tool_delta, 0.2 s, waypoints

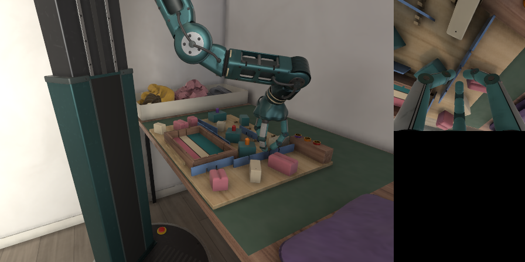R 217 310 636, 0 100 0, 41 0 -91, 18, tips 0 -18 153, 15 9 152, -15 9 152. Base. Camera 374, -1 37 93, 100 2 0

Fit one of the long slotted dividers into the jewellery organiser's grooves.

R501499500500500495499t500500500i500500500m500500500 B500500500
